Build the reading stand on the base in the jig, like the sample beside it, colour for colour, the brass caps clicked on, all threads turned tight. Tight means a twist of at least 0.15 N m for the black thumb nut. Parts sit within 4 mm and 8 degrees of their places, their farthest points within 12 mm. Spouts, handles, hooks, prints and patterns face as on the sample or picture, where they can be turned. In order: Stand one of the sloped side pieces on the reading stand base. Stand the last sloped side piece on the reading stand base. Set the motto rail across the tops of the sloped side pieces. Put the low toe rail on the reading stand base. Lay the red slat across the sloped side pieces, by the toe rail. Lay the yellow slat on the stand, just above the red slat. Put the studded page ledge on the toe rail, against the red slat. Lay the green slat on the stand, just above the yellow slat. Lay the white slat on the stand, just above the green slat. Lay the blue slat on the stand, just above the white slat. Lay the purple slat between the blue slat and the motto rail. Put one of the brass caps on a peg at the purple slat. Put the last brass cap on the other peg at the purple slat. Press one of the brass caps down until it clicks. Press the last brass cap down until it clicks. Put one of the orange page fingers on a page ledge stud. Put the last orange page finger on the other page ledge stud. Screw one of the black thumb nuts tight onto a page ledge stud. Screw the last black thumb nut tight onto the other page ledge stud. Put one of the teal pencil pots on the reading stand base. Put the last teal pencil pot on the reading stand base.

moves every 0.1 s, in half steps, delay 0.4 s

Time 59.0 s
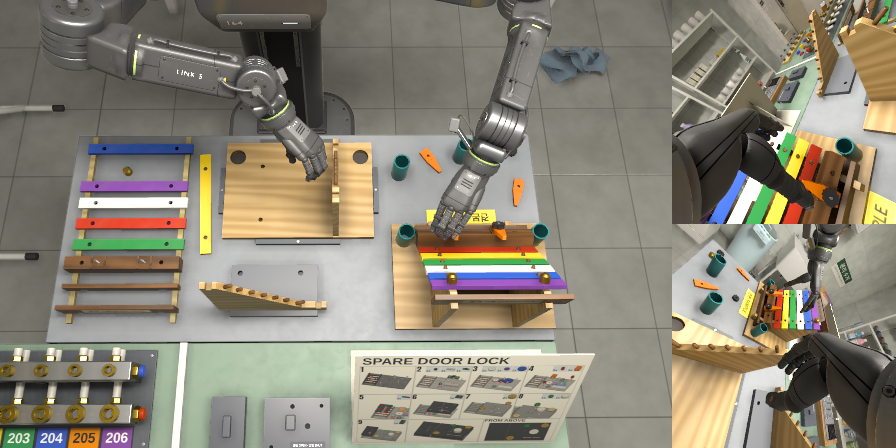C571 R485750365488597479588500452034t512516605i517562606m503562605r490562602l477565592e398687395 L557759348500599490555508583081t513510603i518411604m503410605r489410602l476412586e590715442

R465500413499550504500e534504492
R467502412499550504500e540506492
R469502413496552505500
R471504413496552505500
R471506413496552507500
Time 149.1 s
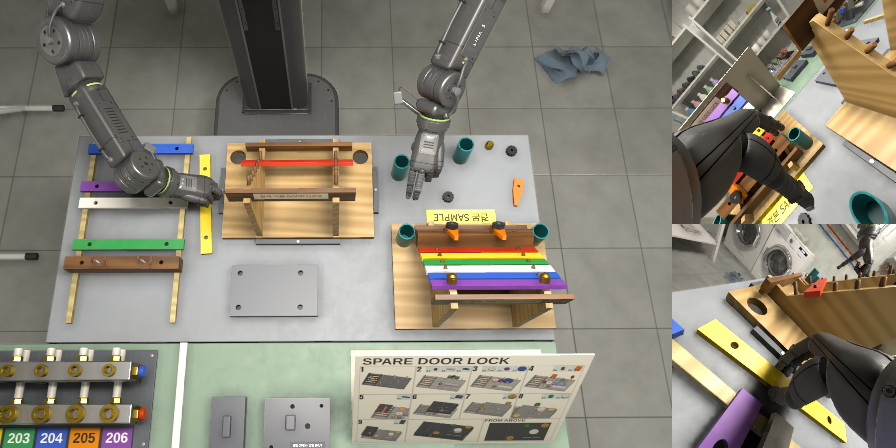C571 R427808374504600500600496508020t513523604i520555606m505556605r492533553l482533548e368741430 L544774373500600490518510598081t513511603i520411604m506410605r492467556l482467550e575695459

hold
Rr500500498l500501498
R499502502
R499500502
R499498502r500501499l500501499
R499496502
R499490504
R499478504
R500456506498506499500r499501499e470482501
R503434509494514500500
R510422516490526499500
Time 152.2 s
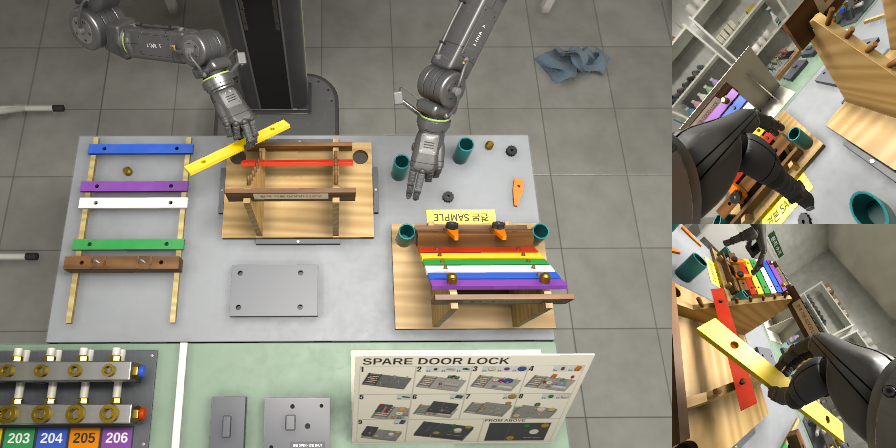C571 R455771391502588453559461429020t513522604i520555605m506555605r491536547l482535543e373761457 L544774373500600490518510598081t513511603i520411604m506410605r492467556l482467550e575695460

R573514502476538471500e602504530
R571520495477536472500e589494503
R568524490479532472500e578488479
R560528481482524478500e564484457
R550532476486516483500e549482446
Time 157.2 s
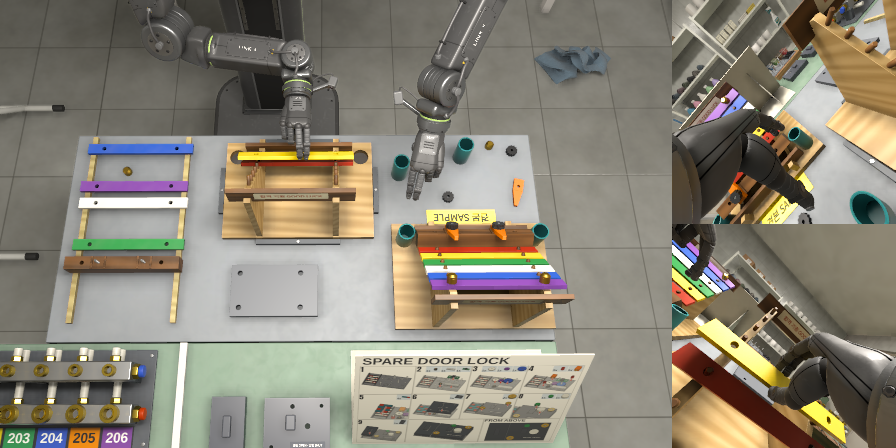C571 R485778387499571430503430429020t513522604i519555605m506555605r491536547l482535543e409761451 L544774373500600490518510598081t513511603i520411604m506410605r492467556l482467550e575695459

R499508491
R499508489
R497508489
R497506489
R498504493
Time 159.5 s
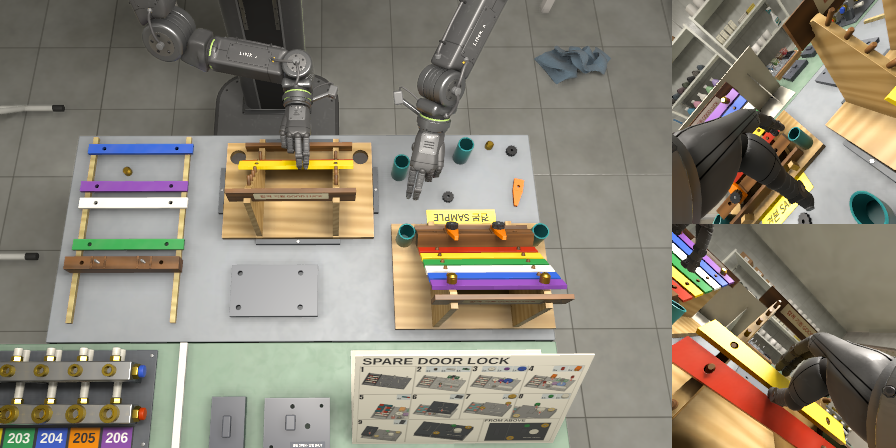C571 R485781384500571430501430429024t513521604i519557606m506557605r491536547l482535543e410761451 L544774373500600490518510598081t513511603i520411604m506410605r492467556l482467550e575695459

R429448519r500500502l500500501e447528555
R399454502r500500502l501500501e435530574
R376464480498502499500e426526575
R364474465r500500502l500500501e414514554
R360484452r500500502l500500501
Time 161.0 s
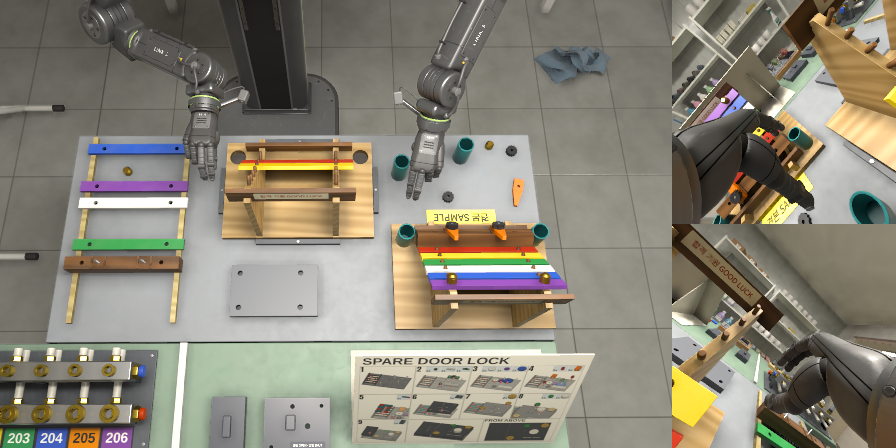C571 R436770371500575434501434425040t513513604i520565606m505566605r492534555l482533549e373762461 L544774373500600490518510598081t513511603i520411604m506410605r492467556l482467550e575695459

R390534411551500499500
R393538407551500499500
R397542407549500499500
R404544411545500497500
R415544418539500498500
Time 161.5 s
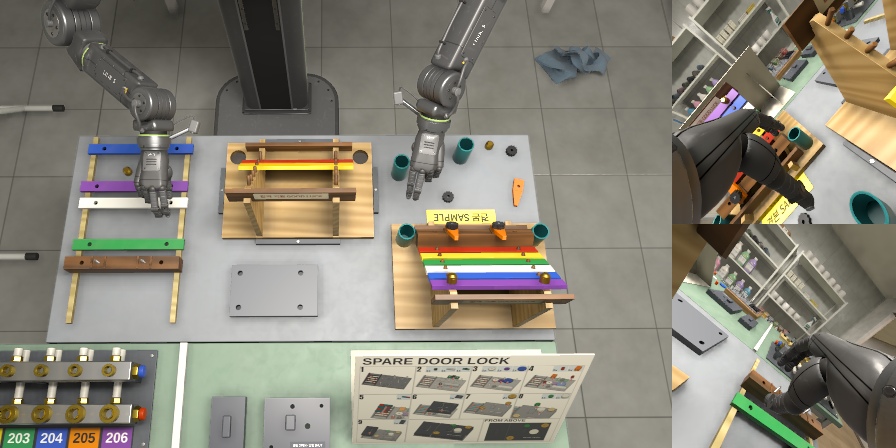C571 R413777355499592460501460408040t513513604i520565606m505566605r492534556l482533550e360751449 L544774373500600490518510598081t513511603i520411604m506410605r492467556l482467550e575695459

R432542437530500499500
R450540453519500500500
R471532474
R485524487
hold
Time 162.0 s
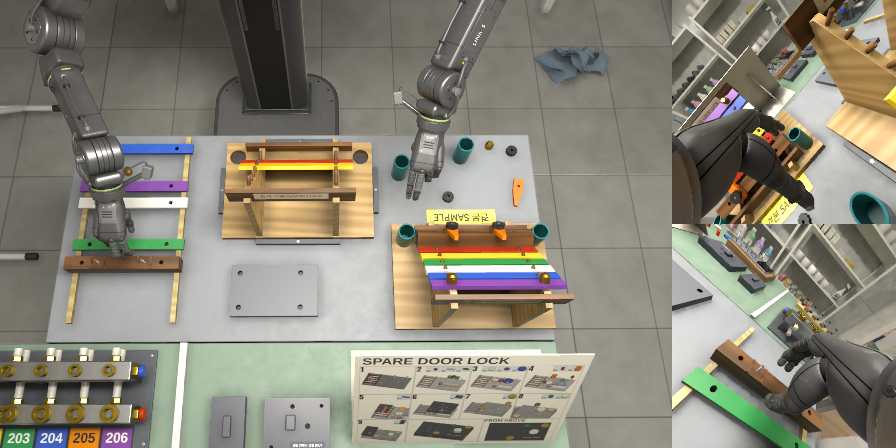C571 R393786337500600492502492400040t513513604i520565606m505566605r492534556l482533550e361739433 L544774373500600490518510598081t513511603i520411604m506410605r492467556l482467550e575695460

R497508501
hold
hold
hold
hold
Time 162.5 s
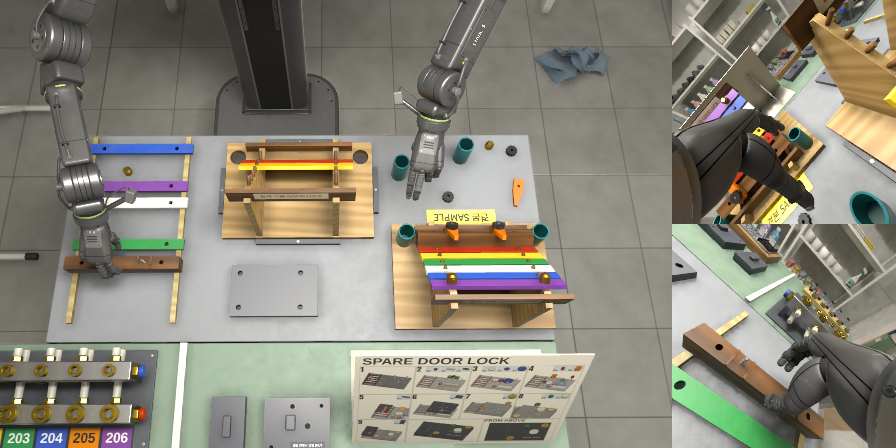C571 R387792331500600500502500400040t513513604i520565606m505566605r492534556l482533550e366736426 L544774373500600490518510598081t513511603i520411604m506410605r492467556l482467550e576695460

R499504502
R499510502
R500520500
R500530500
R500534500
R499534502
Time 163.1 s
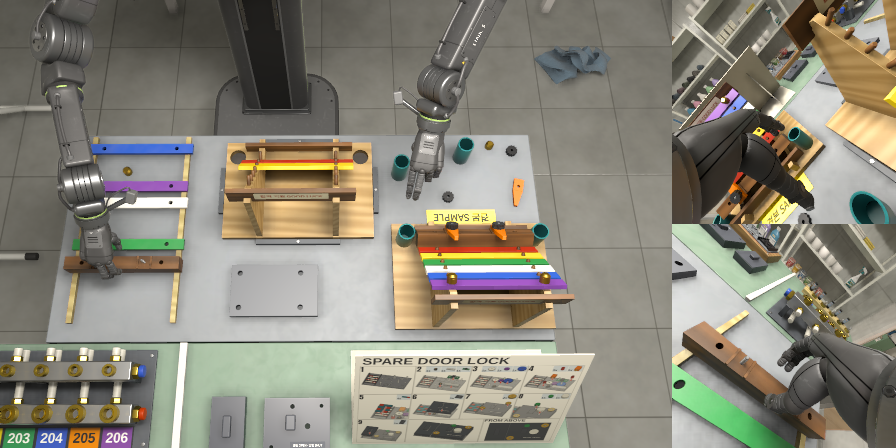C571 R387793331500600500502500400040t513513604i520565606m505566605r492534556l482533550e367736426 L544774373500600490518510598081t513511603i520411604m506410605r492467556l482467550e576695460

R499528504
R499520502
hold
hold
hold
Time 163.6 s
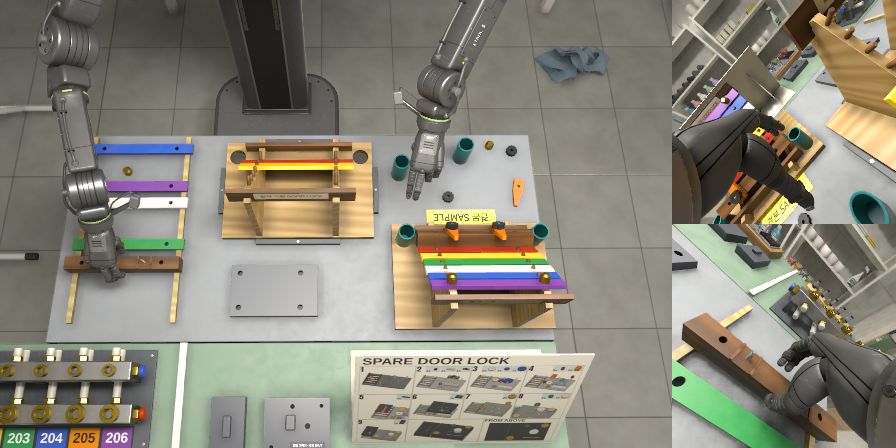C571 R387799331500600500501500400040t513513604i520565606m505566605r492534556l482533550e370737425 L544774373500600490518510598081t513511603i520411604m506410605r492467556l482467550e576695460

hold
R497498503501500498500t501506500i498495500m498494500
Rt501509500i498490500m498490500
hold
Rt500505500
Rt500507500i500497499m500496499
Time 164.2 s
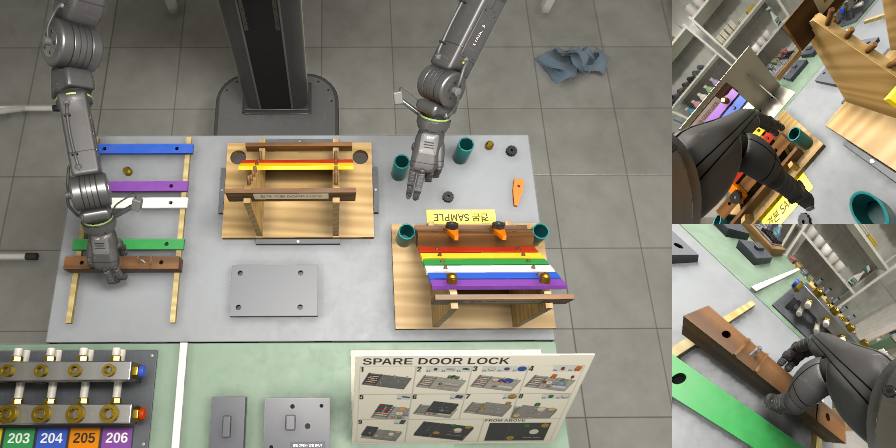C571 R387801330500600500502500400040t513513604i520565606m505566605r492534556l482533550e371737425 L544774373500600490518510598081t513511603i520411604m506410605r492467556l482467550e576695460

Rt501510499i500495498m501495498
Rt501512499i500494498m501494498
Rt501514497i500492497m501492497
Rt501515496i500491497m500491497
Rt501516495i499490498m500490497
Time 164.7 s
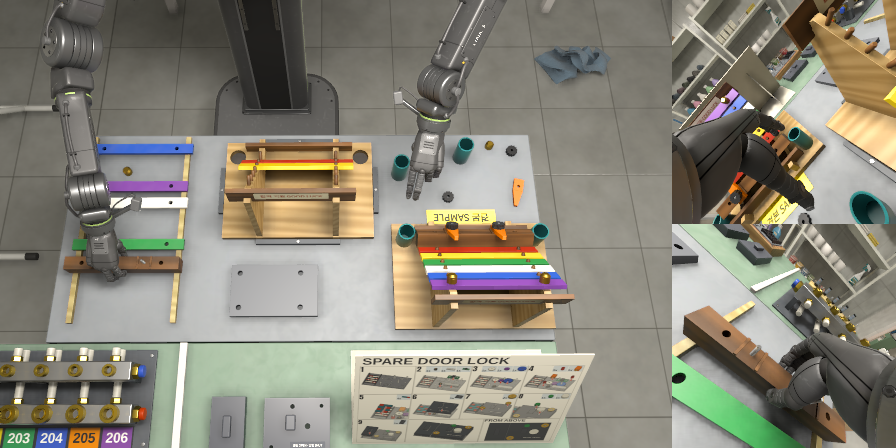C571 R387801330500600500502500400025t514520605i518557606m503557606r492534556l482533550e371737425 L544774373500600490518510598081t513511603i520411604m506410605r492467556l482467550e576695460

hold
hold
R499492504
R499482504
R494458506497500501500
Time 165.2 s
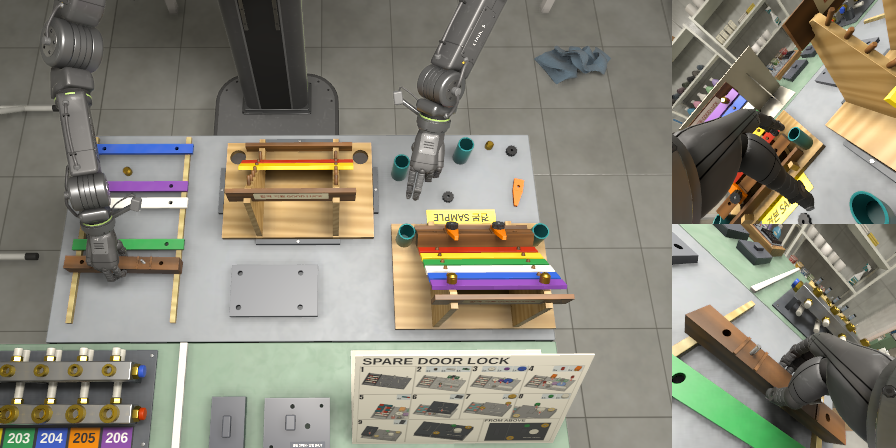C571 R387801330500600500502500400024t514520605i518556605m504556605r492534556l482533550e371737425 L544774373500600490518510598081t513511603i520411604m506410605r492467556l482467550e576695460

R487434515494500500500
R470414537485500500500
R453406561475500498500e389498580
R448410593466500500500e375500611
R455420616460500500500e376498633
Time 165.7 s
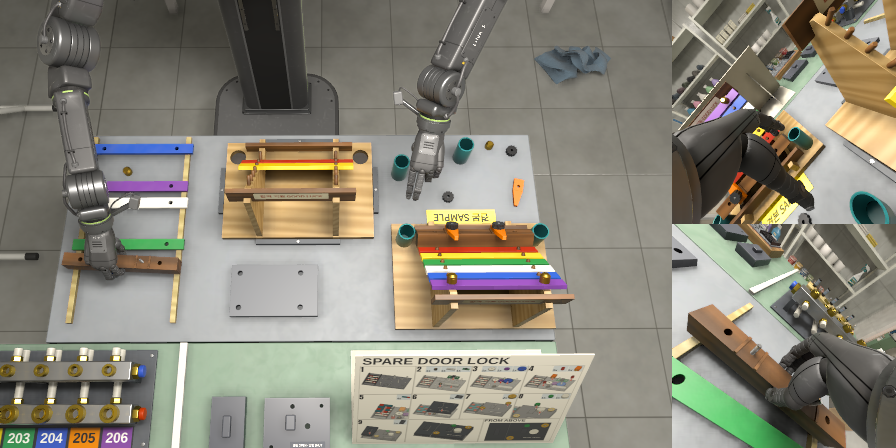C571 R387798331500600500502500400024t515519605i517556606m503555606r492534556l482533550e370737426 L544774373500600490518510598081t513511603i520411604m506410605r492467556l482467550e576695460

R479436634458500499500
R505448642456498499500
R536460644456498499500
R561468639454498498500
R582478631454498498500
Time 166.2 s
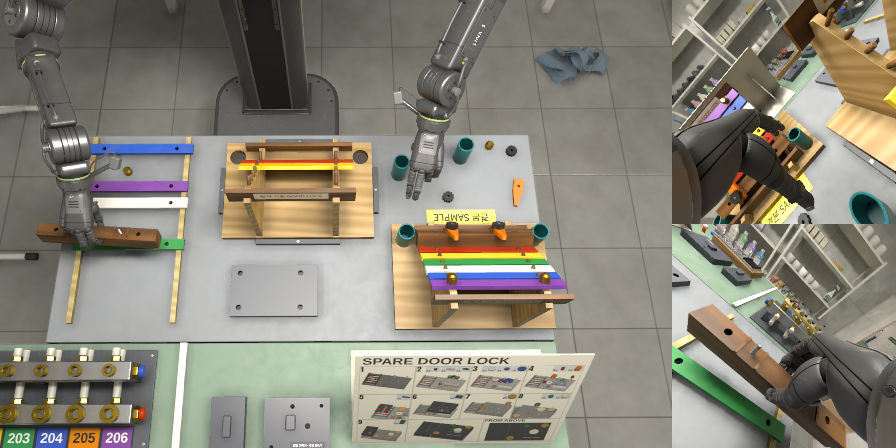C571 R378780347500598478501478402024t515519605i517556606m503555606r492534556l482533550e345738448 L544774373500600490518510598081t513511603i520411604m506410605r492467556l482467550e576695460

R595484623454498498500
R606490615454500498500
R613492607454500498500e596580621
R620496599456500499500e616574617
R624500592459500497500e628564607
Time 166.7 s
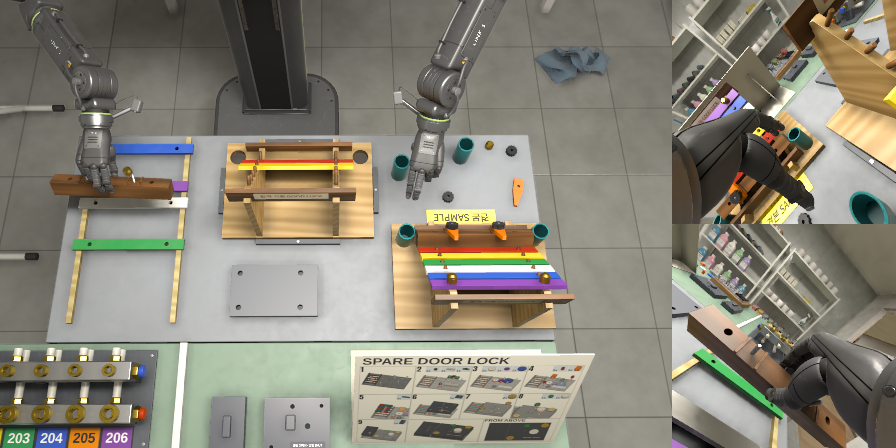C571 R387775370500588453502453412024t515519605i517556606m503555605r492534556l482533550e340742469 L544774373500600490518510598081t513511603i520411604m506410605r492467556l482467550e576695460

R629502583467500498500e630552592
R633504576475500498500e622540572
R636504568
R638504562
R639506557e601520519
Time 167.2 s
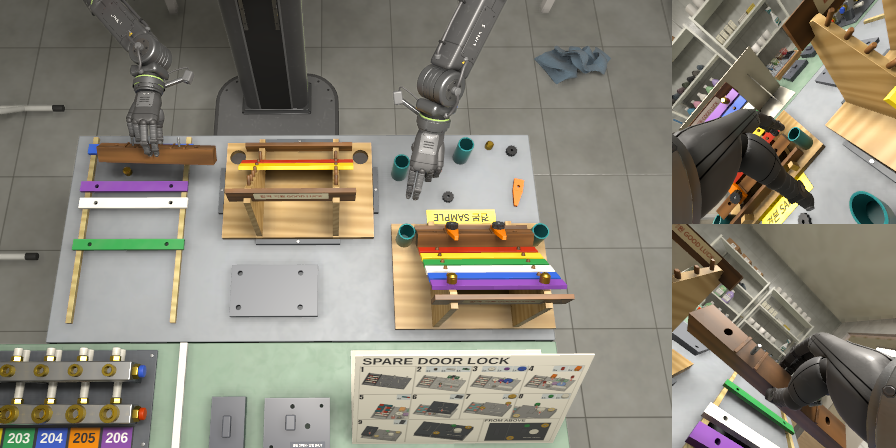C571 R412773390502569428501428431024t515519605i517555605m503555605r492534556l482533550e363759496 L544774373500600490518510598081t513511603i520411604m506410605r492467556l482467550e575695459

R641508553e585520496
R642510547498498499500e583518482
R644512543e590516480
R644516535
R642520528
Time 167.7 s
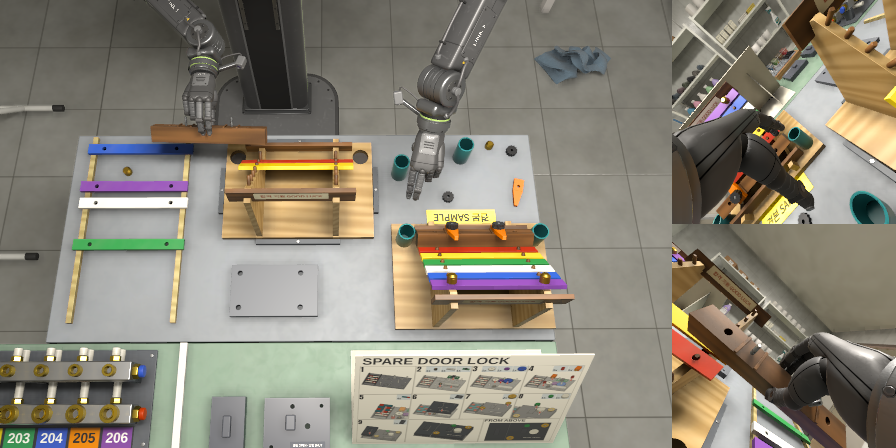C571 R439775402501565424500424435024t515519605i517555605m503555605r492534556l482533550e384764503 L544774373500600490518510598081t513511603i520411604m506410605r492467556l482467550e575695459

R636526516e591508445
R623532503e575508417
R594536488e553506406
R564536476e537504411
R535530475e520502429
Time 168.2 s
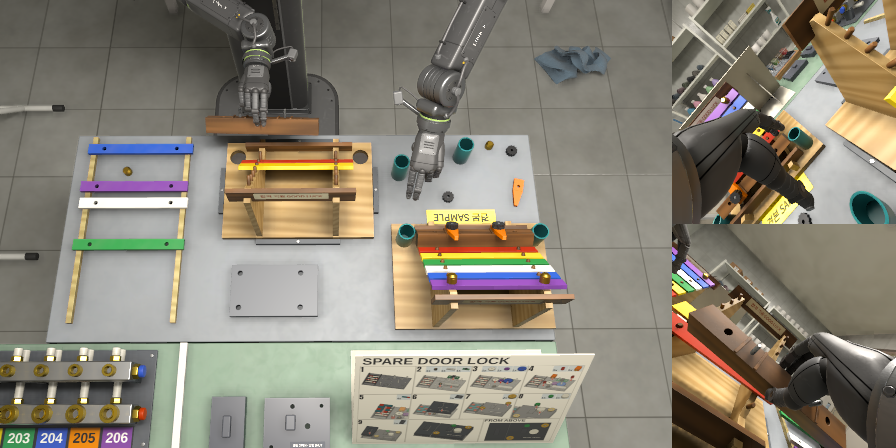C571 R467779408501564423500423436024t515519605i517555605m503555605r492534556l482533550e403767498 L544774373500600490518510598081t513511603i520411604m506410605r492467556l482467550e575695459

R515520480e508502448
Re501500469
hold
hold
hold
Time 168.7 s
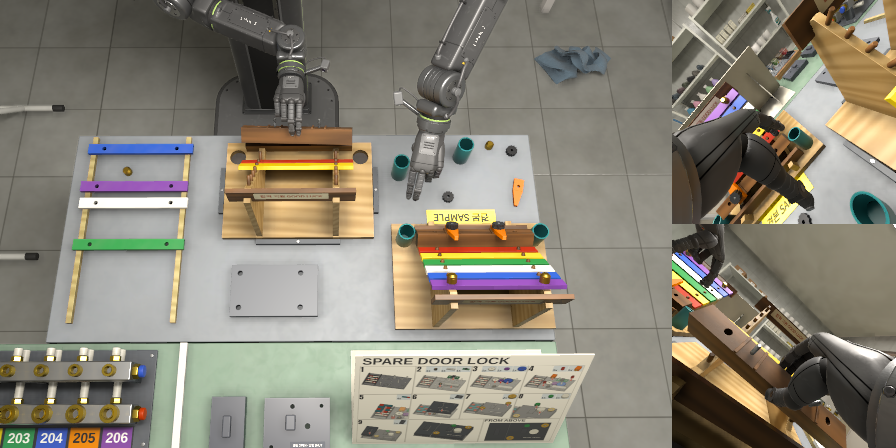C571 R481785405501564423501423436024t515519605i517555605m503555605r492534556l482533550e410767485 L544774373500600490518510598081t513511603i520411604m506410605r492467556l482467550e575695459

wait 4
R495498503
hold
hold
hold
R499498502
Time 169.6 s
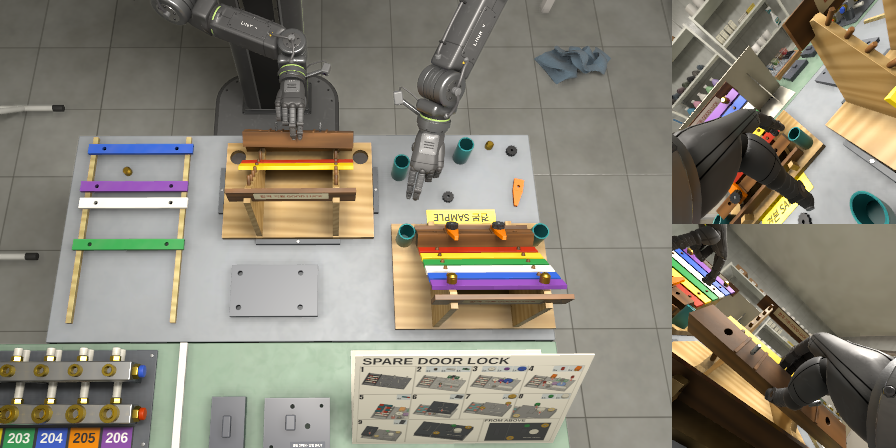C571 R481786403502565424501424435024t515519605i517555605m503555605r492534556l482533550e409767481 L544774373500600490518510598081t513511603i520411604m506410605r492467556l482467550e575695459

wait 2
R497498501499500502500
R497498501499498502500e493502487
R497498503501496504500e487502481
R497498501500492506500e482502478
R498500499500492506500
R497502497501494504500
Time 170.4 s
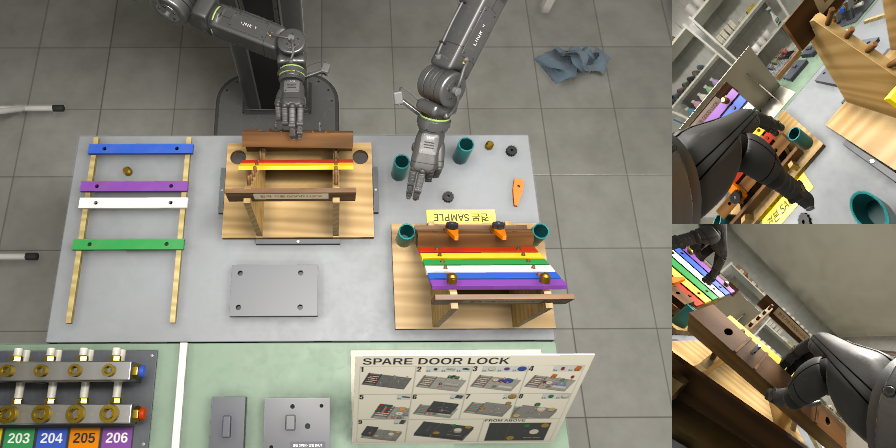C571 R481786403502565424501424435024t515519605i517555605m503555605r492534556l482533550e409767481 L544774373500600490518510598081t513511603i520411604m506410605r492467556l482467550e575695459

R497506495e493500483
R498506493e497500478
R499508491
R497508489
R498512487
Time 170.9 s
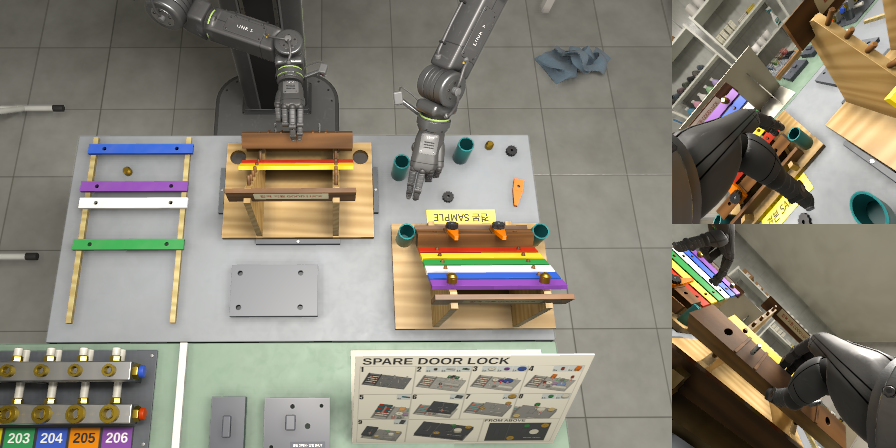C571 R481786403502565424506424435024t515519605i517555605m503555605r492534556l482533550e407768478 L544774373500600490518510598081t513511603i520411604m506410605r492467556l482467550e575695459

R499512485e502496473
R499514483e500496466
R499514483e501496465
R499512485
R497508489
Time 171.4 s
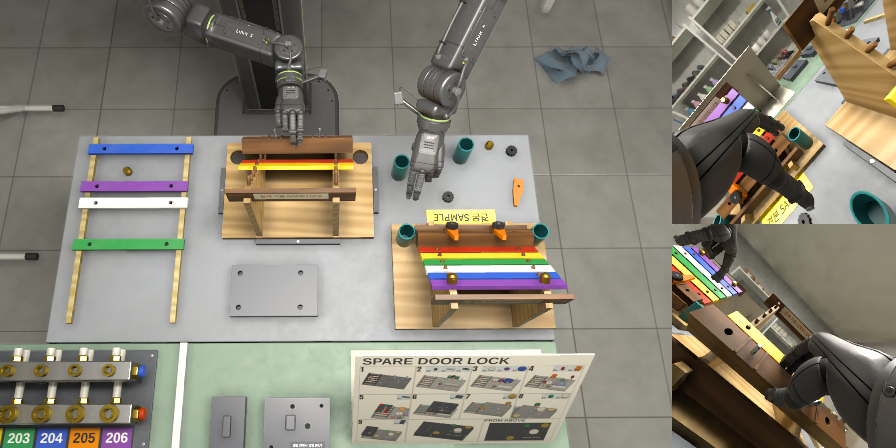C571 R481789401502565424507424435024t515519605i517555605m503555605r492534556l482533550e406768474 L544774373500600490518510598081t513511603i520411604m506410605r492467556l482467550e575695459

hold
hold
hold
R498500499t498503500i501500500m500501500
Rt499501500i501500500m500501500
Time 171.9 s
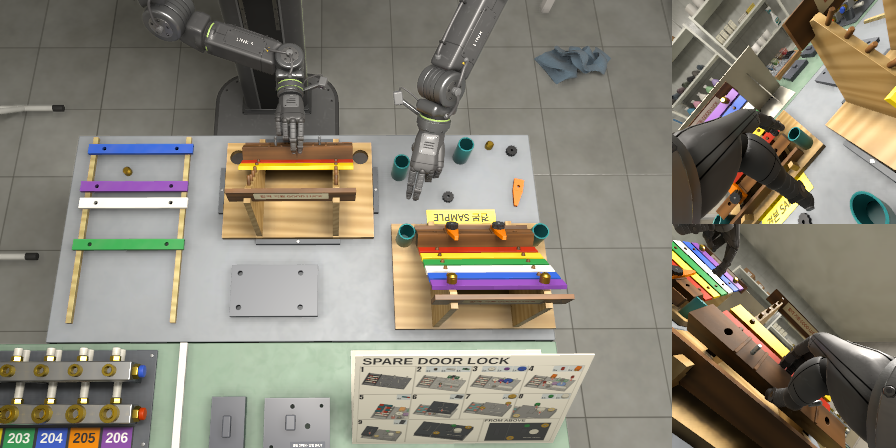C571 R481791397502565424507424435024t515519605i517555605m503555605r492534556l482533550e406767469 L544774373500600490518510598081t513511603i520411604m506410605r492467556l482467550e575695459

Rt500500499i499500500
R499498502t501500500i499501500
R498496506t500499500i499502500m500501500
R499492510t500499500i500503500m500503500
R498484520t500496500i500506500m500507500
R495474530t499495499i501507500m501508500
R483462541502500501500t499497500i502506500
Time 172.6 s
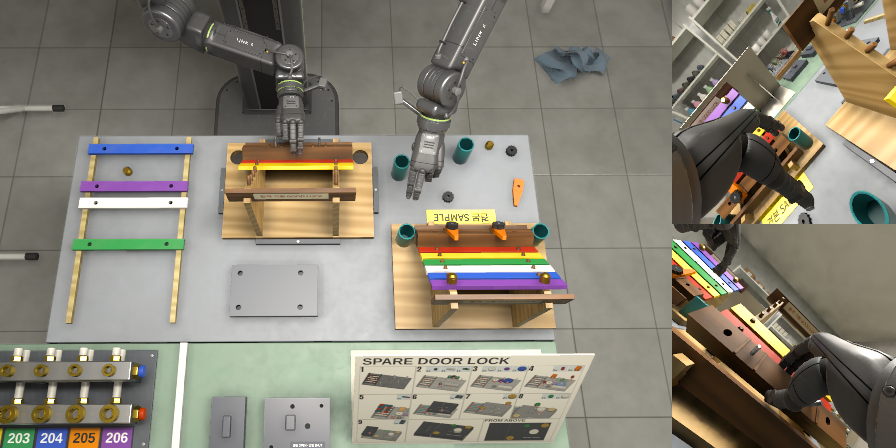C571 R481791397502565424507424435028t515516605i517556606m503556606r492534556l482533550e406767469 L544774373500600490518510598081t513511603i520411604m506410605r492467556l482467550e575695459

R465452544504500501500t499500500i502503500m501503500e466508554
R433450531510500501500i502501500e443506560
R403454513517502499500t499502500m501501500e423504551
R380464489523502499500e407498529
R367476468528502498500e402494511
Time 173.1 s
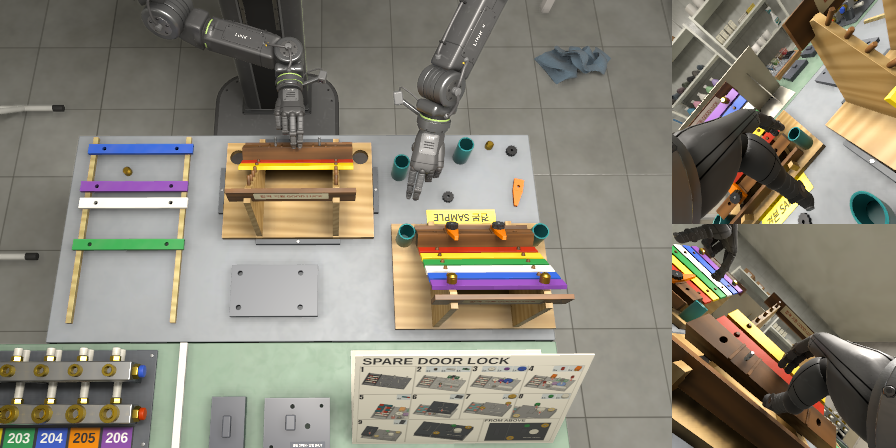C571 R480787402503566425507425435041t514511605i518565606m504565606r492534556l482533550e403768473 L544774373500600490518510598081t513511603i520411604m506410605r492467556l482467550e575695459

R366484453530502499500e404488493
R367490443532502500500e405484481
R369496436532502500500e410478467
R371500432531502501500e413472458
R374502427532504500500e415468450
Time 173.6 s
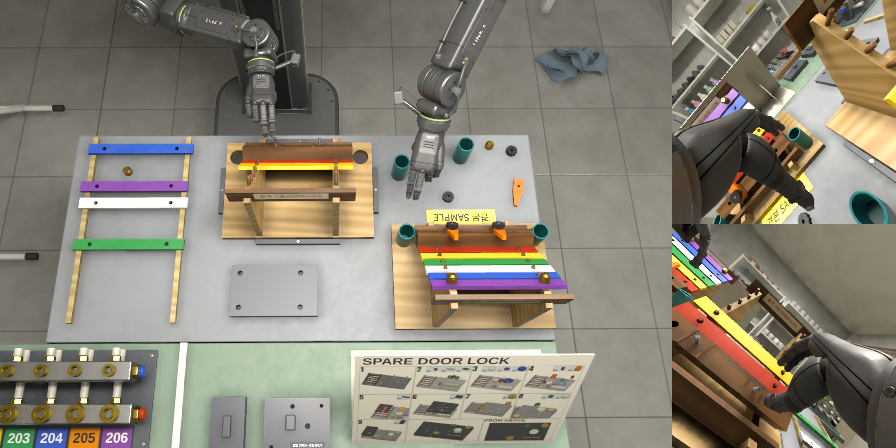C571 R463781403502574433507433426040t513513605i520565606m505566606r492534556l482533550e390768480 L544774373500600490518510598081t513511603i520411604m506410605r492467556l482467550e575695459

R375506423532504500500e419462445
R379508418534504500500
R380510416534502500500
R383514413534502500500
R384516409532504500500
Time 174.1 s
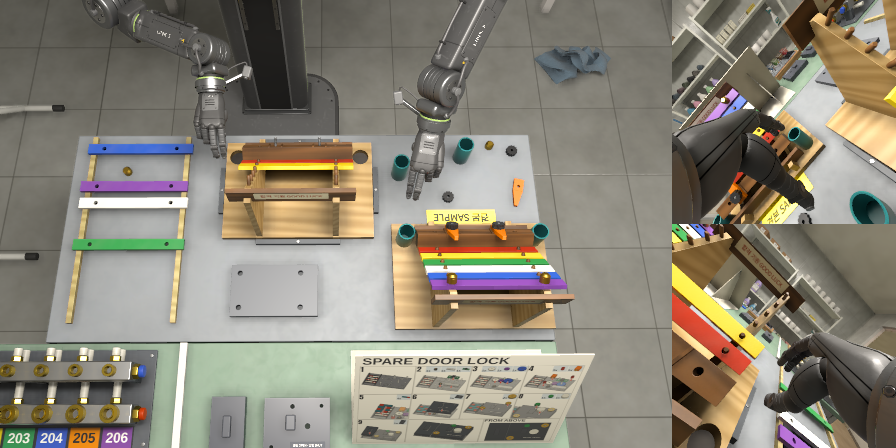C571 R438781390502587451506451413040t513513605i520565606m505566606r492534556l482533550e372764474 L544774373500600490518510598081t513511603i520411604m506410605r492467556l482467550e575695459

R387518406532504500500
R392520403532504500500
R395524400534504500500
R402526398532504500500
R412528401527504500500
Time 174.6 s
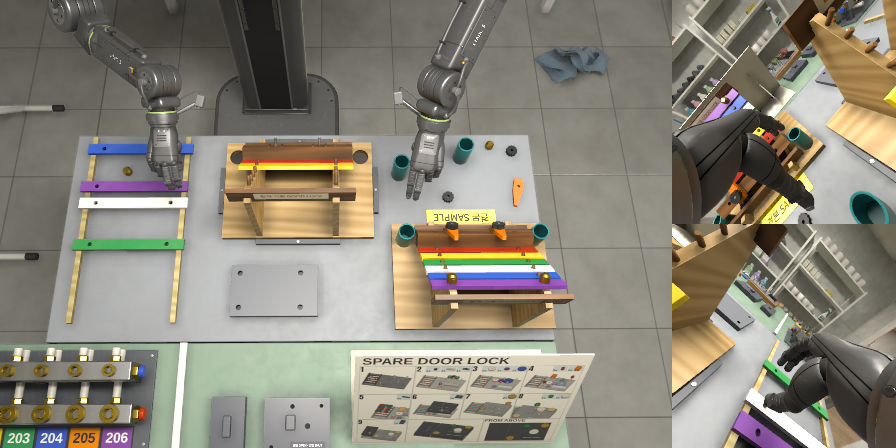C571 R415784374501596471504471404040t513513605i520565606m505566606r492534556l482533550e358755462 L544774373500600490518510598081t513511603i520411604m506410605r492467556l482467550e575695459

R424530409521502500500
R442532425515502500500
R459532443
R475528465
R488522484
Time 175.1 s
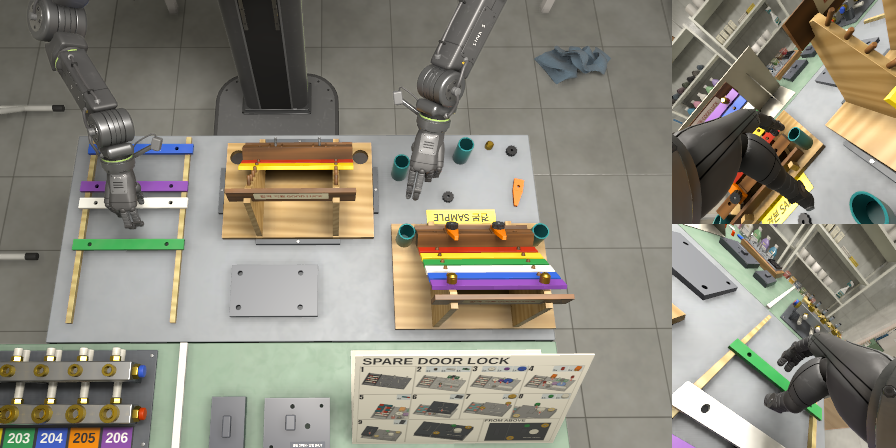C571 R395790355500600493502493400040t513513605i520565606m505566606r492534556l482533550e356747447 L544774373500600490518510598081t513511603i520411604m506410605r492467556l482467550e575695460

R495514496500500500500
hold
hold
hold
hold
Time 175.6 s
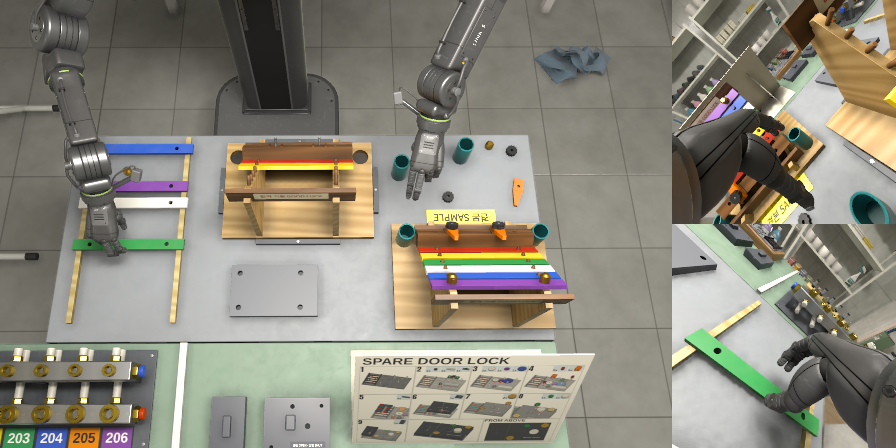C571 R387796343500600499501499400040t513513605i520565606m505566606r492534556l482533550e360744438 L544774373500600490518510598081t513511603i520411604m506410605r492467556l482467550e576695460

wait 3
R501498503
hold
hold
R499500502
hold
hold
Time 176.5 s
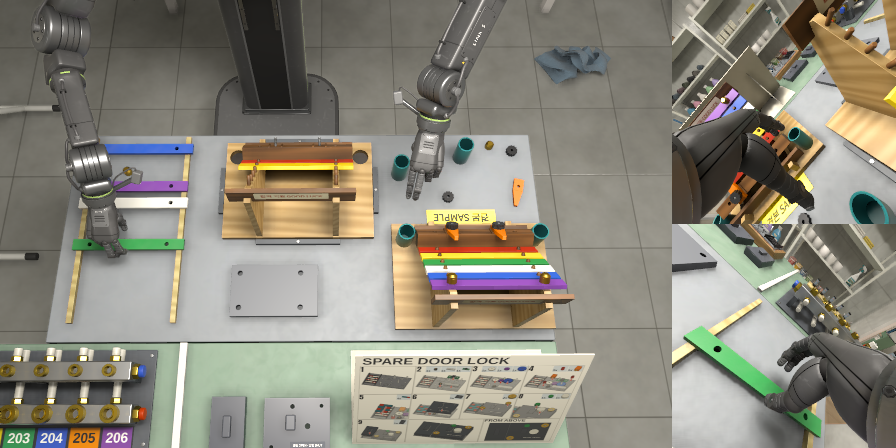C571 R387797343500600500501500400040t513513605i520565606m505566606r492534556l482533550e361744438 L544774373500600490518510598081t513511603i520411604m506410605r492467556l482467550e576695460

hold
R499504502t500504499i500498499m500498499
R499510502t501513498i500493499m500493499r500500499l500500499
R500522500t500505499i500497499m500497499r500500499l500499500
R498530499t501513497i499493499m500493498r500500498l500500499
R498536499t499495501i500502501m500501501r500500501l500500501
R499536502500498500500t499493501m500502501r500500501
R499528502e509500492
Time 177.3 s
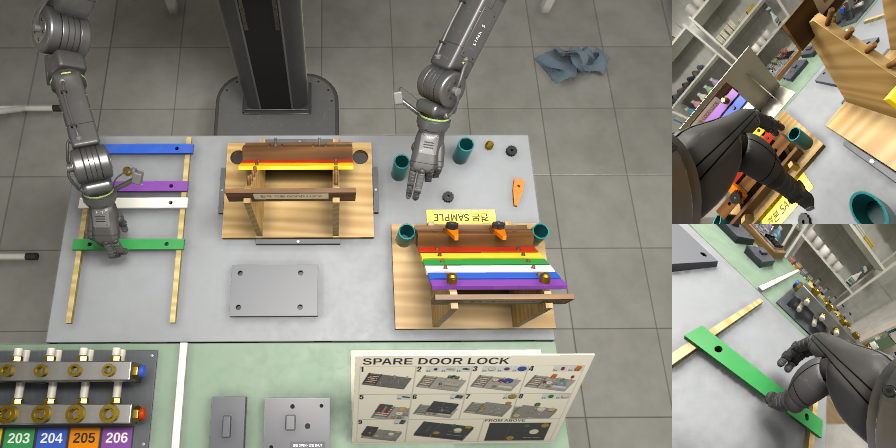C571 R387798343500600500501500400029t513521604i520561605m505562605r492534555l482533549e362744438 L544774373500600490518510598081t513511603i520411604m506410605r492467556l482467550e576695460

R499520502
hold
hold
hold
R499500502
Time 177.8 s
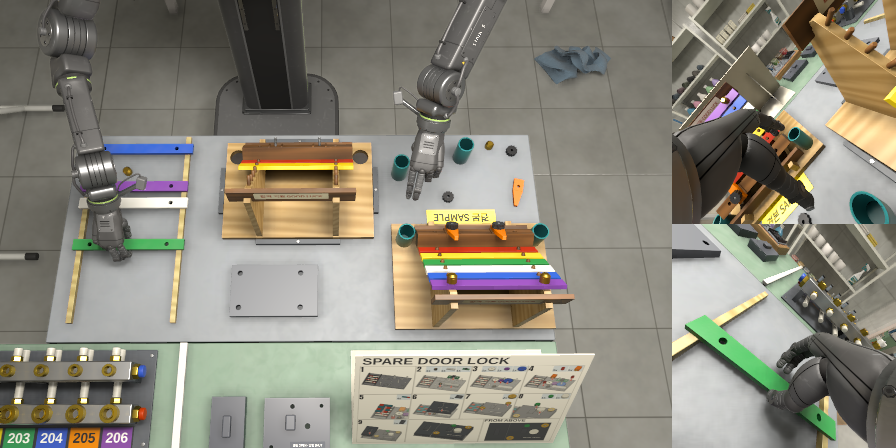C571 R387804343500600500502500400032t512517604i520562606m505562605r492534555l482533550e364745437 L544774373500600490518510598081t513511603i520411604m506410605r492467556l482467550e576695460

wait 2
Rt501507500i498494499m498493500
Ri498491499m498492500
Ri498492500
hold
Rt501505500i500495500m500497500
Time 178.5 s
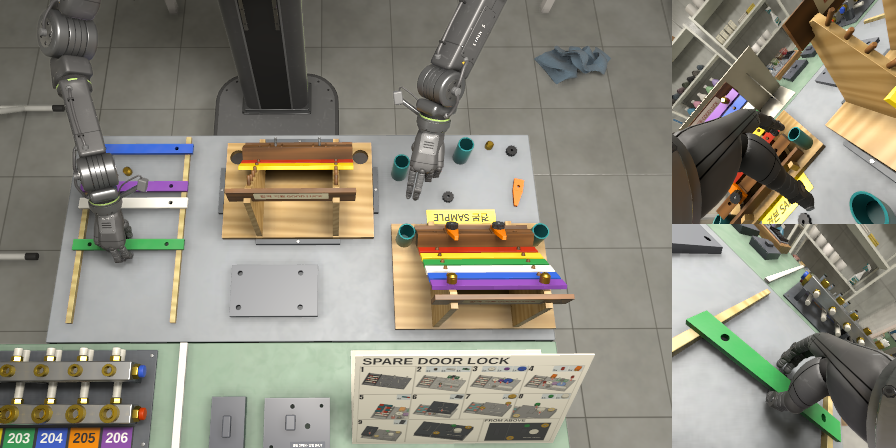C571 R387805343500600500502500400034t512516604i520562606m505562605r492534555l482533550e364745437 L544774373500600490518510598081t513511603i520411604m506410605r492467556l482467550e576695460

Ri500494499m500496499
Ri500493499m500496499
Ri500492497m500496498
Ri500492497
Ri500494497
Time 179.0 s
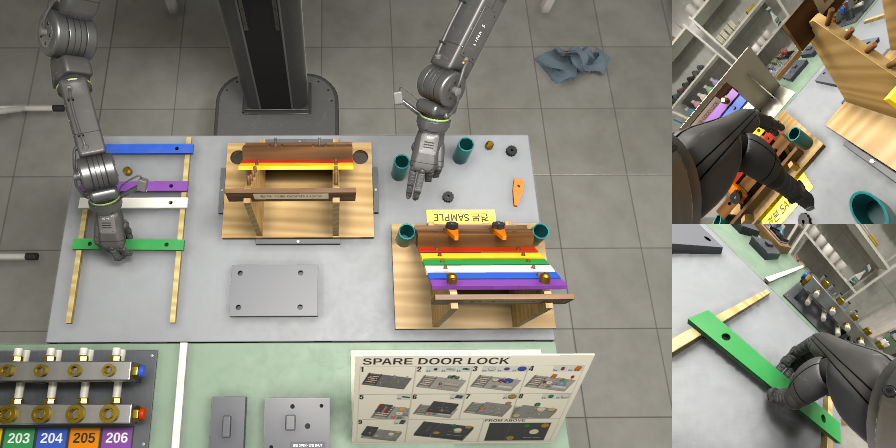C571 R387805343500600500502500400022t513520605i518554606m503554606r492534555l482533550e364745437 L544774373500600490518510598081t513511603i520411604m506410605r492467556l482467550e576695460

hold
hold
R499494504
R499486504
R497472501
R497460501
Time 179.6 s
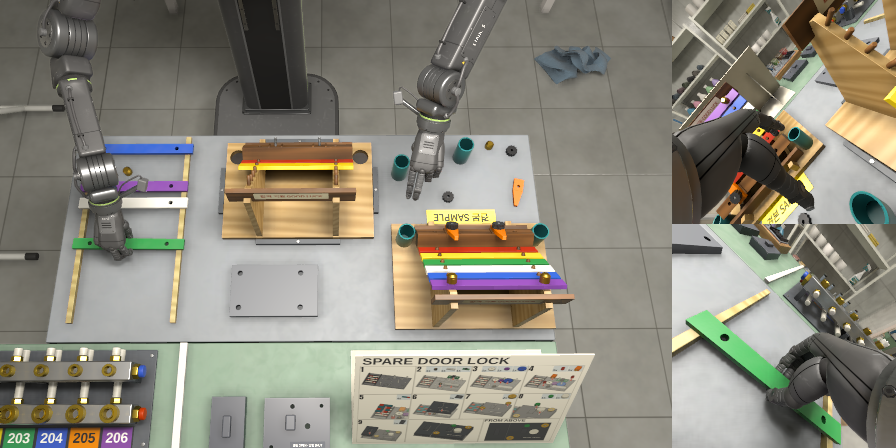C571 R387805343500600500502500400021t513519606i518553605m503553605r492534555l482533550e364745437 L544774373500600490518510598081t513511603i520411604m506410605r492467556l482467550e576695460

R499452502
R499452502
R499460502
R499470502
hold
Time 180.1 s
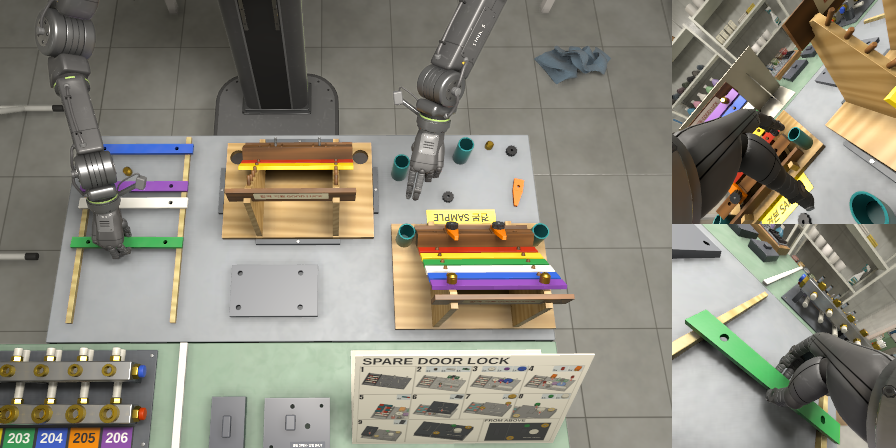C571 R387801343500600500502500400022t513519606i518552605m503553605r492534555l482533550e362744437 L544774373500600490518510598081t513511603i520411604m506410605r492467556l482467550e576695460

hold
R497496501
hold
hold
hold
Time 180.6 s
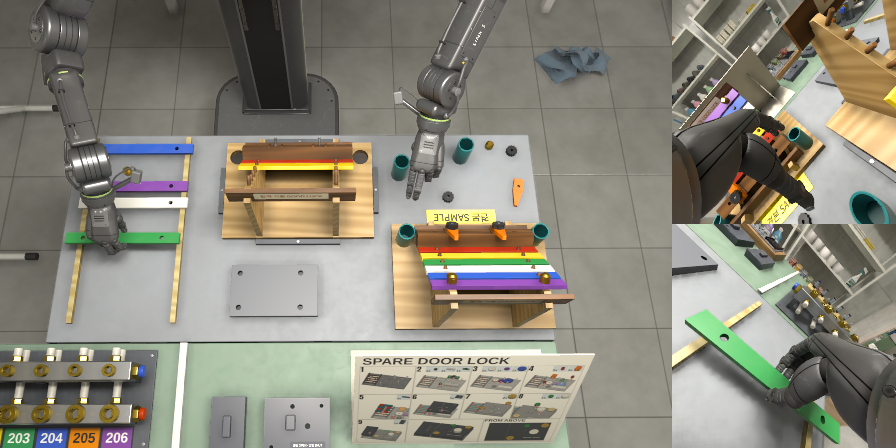C571 R387795343500600500502500400022t513519606i518552605m503553605r492534555l482533550e360743437 L544774373500600490518510598081t513511603i520411604m506410605r492467556l482467550e576695460

B499504500
B495515500
B491529500
B487541500
R513492506 B485548500
B484549499
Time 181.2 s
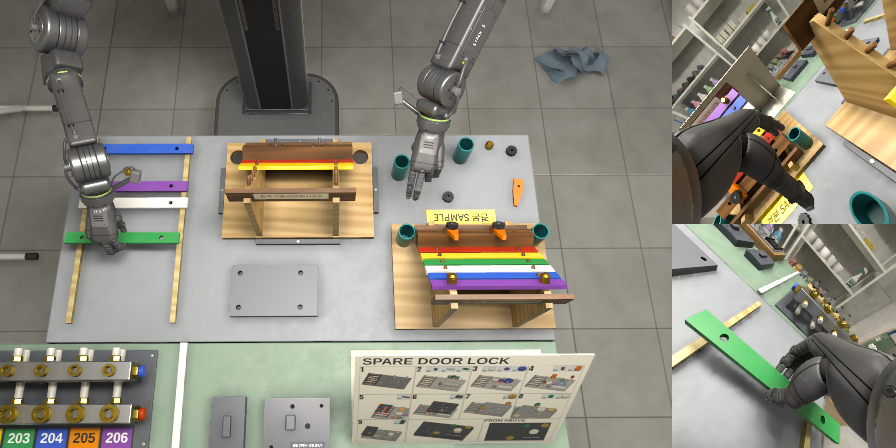C571 R387795343500600500502500400022t513519606i518552605m503553605r492534555l482533550e363743438 L545774373500600490518510598081t513511603i520411604m506410605r492467556l482467550e578695461

B486543499
B490531500
B495515500
hold
hold
